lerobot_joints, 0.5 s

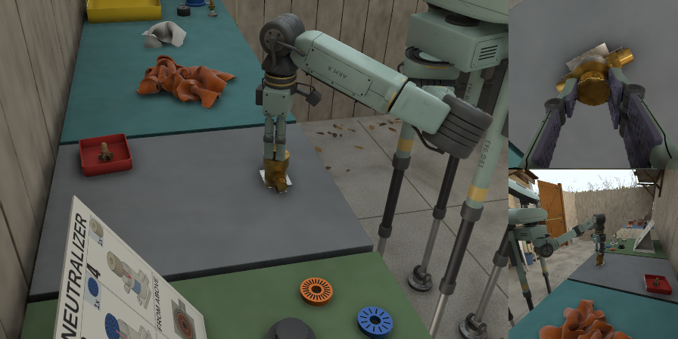R joints -58 103 67 108 69 107 166, 657 13 936, 0 0 -100, 67 74 0, 34. Torso joints 548. Base. Camera 1134 805 1484, -39 -74 -55, -89 46 2
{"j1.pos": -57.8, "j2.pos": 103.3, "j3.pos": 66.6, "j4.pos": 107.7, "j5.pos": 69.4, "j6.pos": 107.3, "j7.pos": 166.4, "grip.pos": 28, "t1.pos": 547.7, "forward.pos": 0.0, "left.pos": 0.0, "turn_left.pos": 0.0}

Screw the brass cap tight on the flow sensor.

{"j1.pos": -57.7, "j2.pos": 103.2, "j3.pos": 66.6, "j4.pos": 107.7, "j5.pos": 69.4, "j6.pos": 107.4, "j7.pos": 166.5, "grip.pos": 41, "t1.pos": 547.7, "forward.pos": -0.1, "left.pos": 0.0, "turn_left.pos": 0.0}
